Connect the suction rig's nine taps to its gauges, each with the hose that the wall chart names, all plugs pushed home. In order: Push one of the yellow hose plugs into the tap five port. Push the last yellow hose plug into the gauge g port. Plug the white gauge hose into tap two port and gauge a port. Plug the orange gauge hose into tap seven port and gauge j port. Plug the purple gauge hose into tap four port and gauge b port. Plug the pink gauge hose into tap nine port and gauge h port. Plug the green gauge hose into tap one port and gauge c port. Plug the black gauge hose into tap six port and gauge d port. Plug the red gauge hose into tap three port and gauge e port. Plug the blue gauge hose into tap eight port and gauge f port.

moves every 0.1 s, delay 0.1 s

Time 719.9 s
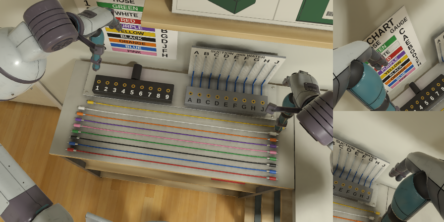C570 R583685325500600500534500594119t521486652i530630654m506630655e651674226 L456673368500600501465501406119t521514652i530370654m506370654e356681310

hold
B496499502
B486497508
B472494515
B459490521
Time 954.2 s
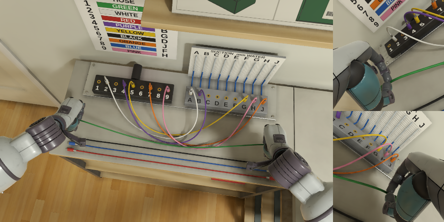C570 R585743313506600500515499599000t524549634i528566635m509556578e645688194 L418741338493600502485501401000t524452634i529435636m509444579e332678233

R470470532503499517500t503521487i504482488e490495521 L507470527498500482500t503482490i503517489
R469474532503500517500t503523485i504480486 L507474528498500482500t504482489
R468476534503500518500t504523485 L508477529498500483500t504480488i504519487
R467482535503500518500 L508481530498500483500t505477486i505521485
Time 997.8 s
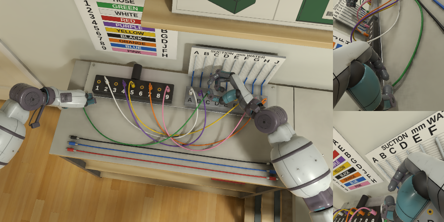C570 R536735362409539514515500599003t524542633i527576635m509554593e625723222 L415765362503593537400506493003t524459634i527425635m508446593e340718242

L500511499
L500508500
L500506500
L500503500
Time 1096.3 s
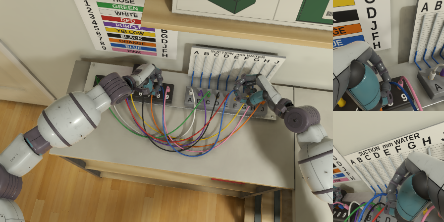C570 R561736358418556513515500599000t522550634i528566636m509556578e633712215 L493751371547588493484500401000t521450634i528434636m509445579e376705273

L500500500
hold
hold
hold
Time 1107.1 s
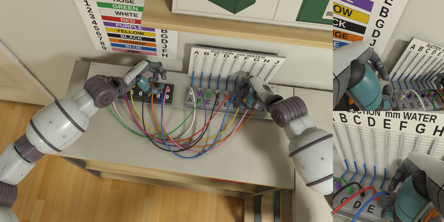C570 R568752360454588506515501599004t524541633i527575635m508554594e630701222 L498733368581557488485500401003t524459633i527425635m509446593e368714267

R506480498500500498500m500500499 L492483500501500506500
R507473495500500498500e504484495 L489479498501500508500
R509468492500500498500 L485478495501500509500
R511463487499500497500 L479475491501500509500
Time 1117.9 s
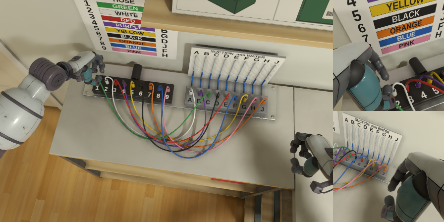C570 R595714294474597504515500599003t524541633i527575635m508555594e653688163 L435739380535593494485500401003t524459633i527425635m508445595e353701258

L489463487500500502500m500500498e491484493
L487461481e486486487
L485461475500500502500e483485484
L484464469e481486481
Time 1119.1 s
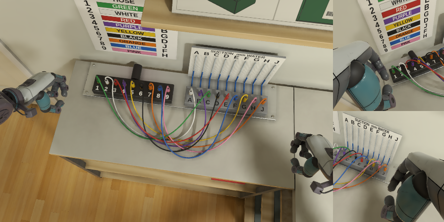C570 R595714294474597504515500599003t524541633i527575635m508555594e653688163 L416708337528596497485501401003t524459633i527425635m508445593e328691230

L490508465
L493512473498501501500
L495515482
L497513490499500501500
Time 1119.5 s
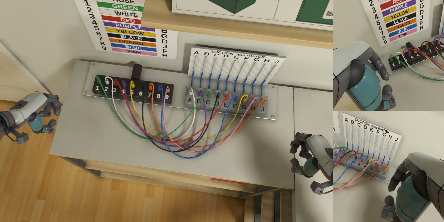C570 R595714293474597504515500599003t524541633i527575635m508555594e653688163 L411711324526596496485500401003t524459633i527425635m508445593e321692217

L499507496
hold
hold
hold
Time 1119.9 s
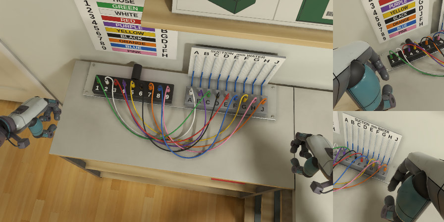C570 R595714294474597504515500599003t524541633i527575635m508555594e653688163 L411714322525597496485500401003t524459633i527425635m508445593e320693214

hold
hold
hold
hold
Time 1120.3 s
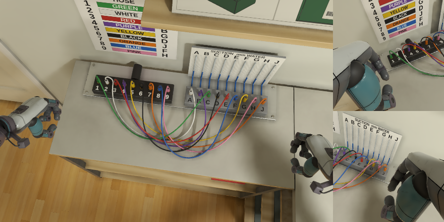C570 R595714294474597504515500599003t524541633i527575635m508555594e653688163 L411714322525597496485499401003t524459633i527425635m508445593e320693214

hold
hold
hold
hold
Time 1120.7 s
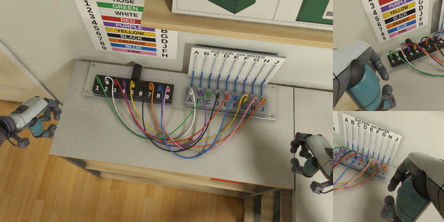C570 R595714294474597504515500599003t524541633i527575635m508555594e653688163 L411714322525597496485499401003t524459633i527425635m508445593e320693214

done
